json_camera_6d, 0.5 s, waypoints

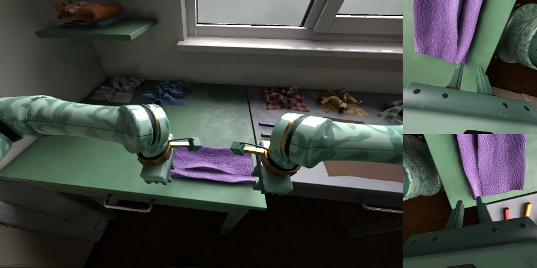R 155 130 397, -2 59 81, 9 -80 59, 27. L -93 113 410, 4 60 80, -8 80 -59, 27. Base. Head 5 48. Camera 1198, 0 -67 -74
{"right": {"position": [0.155, 0.130, 0.397], "rotation": [-0.995, -0.089, 0.039, 0.095, -0.805, 0.586], "gripper": 0.027}, "left": {"position": [-0.093, 0.113, 0.410], "rotation": [0.996, 0.041, -0.075, -0.078, 0.802, -0.592], "gripper": 0.027}, "base": [0.000, 0.000, 0.000], "head": [0.086, 0.836]}

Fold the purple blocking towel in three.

{"right": {"position": [0.155, 0.127, 0.389], "rotation": [-0.995, -0.087, 0.042, 0.095, -0.790, 0.606], "gripper": 0.027}, "left": {"position": [-0.093, 0.110, 0.402], "rotation": [0.997, 0.047, -0.069, -0.079, 0.787, -0.612], "gripper": 0.027}, "base": [0.000, 0.000, 0.000], "head": [0.085, 0.836]}
